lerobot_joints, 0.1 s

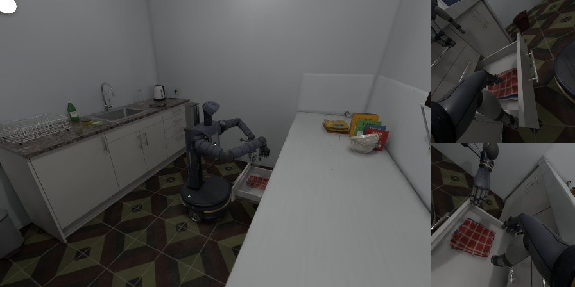R joints 92 25 -83 82 109 -66 -32, 554 4 741, 0 0 -100, 6 100 0, 70, tips 15 4 124, 21 89 126, 4 89 126, -12 90 122, -27 88 109. L joints 63 80 -82 125 98 -38 -34, 397 223 590, 4 -10 -99, -40 91 -11, 96, tips 15 12 123, 21 -102 125, 4 -107 126, -13 -107 122, -28 -103 103. Torso joints 377. Base. Camera 842 -1462 1525, -40 82 -41, 90 44 -1
{"right_j1.pos": 92.0, "right_j2.pos": 25.1, "right_j3.pos": -82.5, "right_j4.pos": 81.9, "right_j5.pos": 109.4, "right_j6.pos": -66.3, "right_j7.pos": -32.0, "right_grip.pos": 73, "right_thumb_x.pos": 15.0, "right_thumb_y.pos": 4.0, "right_thumb_z.pos": 124.3, "right_index_x.pos": 21.0, "right_index_y.pos": 89.1, "right_index_z.pos": 125.7, "right_middle_x.pos": 3.9, "right_middle_y.pos": 88.9, "right_middle_z.pos": 125.5, "right_ring_x.pos": -12.5, "right_ring_y.pos": 89.8, "right_ring_z.pos": 121.6, "right_little_x.pos": -26.7, "right_little_y.pos": 88.1, "right_little_z.pos": 109.4, "left_j1.pos": 62.6, "left_j2.pos": 80.4, "left_j3.pos": -81.8, "left_j4.pos": 125.1, "left_j5.pos": 98.2, "left_j6.pos": -38.1, "left_j7.pos": -33.7, "left_grip.pos": 100, "left_thumb_x.pos": 14.9, "left_thumb_y.pos": 12.3, "left_thumb_z.pos": 123.0, "left_index_x.pos": 20.7, "left_index_y.pos": -101.8, "left_index_z.pos": 125.5, "left_middle_x.pos": 3.6, "left_middle_y.pos": -106.6, "left_middle_z.pos": 125.7, "left_ring_x.pos": -12.6, "left_ring_y.pos": -106.9, "left_ring_z.pos": 121.6, "left_little_x.pos": -27.8, "left_little_y.pos": -103.3, "left_little_z.pos": 102.8, "t1.pos": 377.0, "forward.pos": 0.0, "left.pos": 0.0, "turn_left.pos": 0.0}

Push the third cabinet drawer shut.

{"right_j1.pos": 92.4, "right_j2.pos": 29.6, "right_j3.pos": -82.7, "right_j4.pos": 86.1, "right_j5.pos": 110.1, "right_j6.pos": -66.5, "right_j7.pos": -31.5, "right_grip.pos": 73, "right_thumb_x.pos": 15.1, "right_thumb_y.pos": 4.1, "right_thumb_z.pos": 124.3, "right_index_x.pos": 21.0, "right_index_y.pos": 89.3, "right_index_z.pos": 125.7, "right_middle_x.pos": 3.9, "right_middle_y.pos": 89.1, "right_middle_z.pos": 125.6, "right_ring_x.pos": -12.4, "right_ring_y.pos": 90.1, "right_ring_z.pos": 121.4, "right_little_x.pos": -27.5, "right_little_y.pos": 91.7, "right_little_z.pos": 108.0, "left_j1.pos": 56.7, "left_j2.pos": 88.7, "left_j3.pos": -84.9, "left_j4.pos": 131.5, "left_j5.pos": 95.5, "left_j6.pos": -25.4, "left_j7.pos": -33.5, "left_grip.pos": 100, "left_thumb_x.pos": 15.0, "left_thumb_y.pos": 12.1, "left_thumb_z.pos": 123.1, "left_index_x.pos": 20.8, "left_index_y.pos": -105.3, "left_index_z.pos": 124.4, "left_middle_x.pos": 3.7, "left_middle_y.pos": -106.8, "left_middle_z.pos": 125.7, "left_ring_x.pos": -12.6, "left_ring_y.pos": -107.2, "left_ring_z.pos": 121.8, "left_little_x.pos": -27.7, "left_little_y.pos": -104.2, "left_little_z.pos": 102.1, "t1.pos": 375.0, "forward.pos": 0.0, "left.pos": 0.0, "turn_left.pos": 0.0}
